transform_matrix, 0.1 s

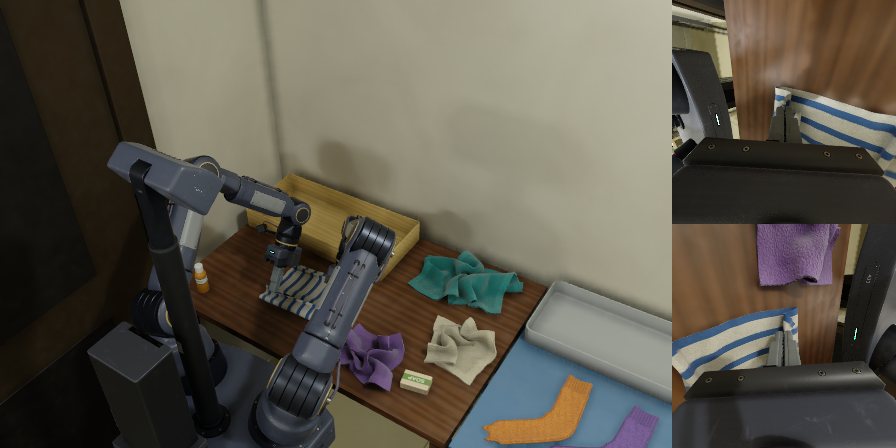R 425 -23 36, -55 0 -84, -84 0 55, 1. L 409 170 34, -56 0 -83, 83 0 -56, 1. Base. Camera -607 -828 1376, 62 47 -63, 57 -82 -5
right matrix: -0.005 -0.836 -0.548 0.425 -1.000 0.004 0.002 -0.023 0.000 0.548 -0.836 0.036; gripper: 0.001
left matrix: -0.003 0.831 -0.556 0.409 1.000 0.002 -0.001 0.170 0.000 -0.556 -0.831 0.034; gripper: 0.001
base: 0.000 0.000 0.000

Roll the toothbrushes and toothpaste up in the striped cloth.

right matrix: -0.005 -0.821 -0.571 0.430 -1.000 0.004 0.002 -0.024 0.001 0.571 -0.821 0.031; gripper: 0.000
left matrix: -0.003 0.816 -0.579 0.412 1.000 0.002 -0.002 0.170 0.000 -0.579 -0.816 0.031; gripper: 0.000
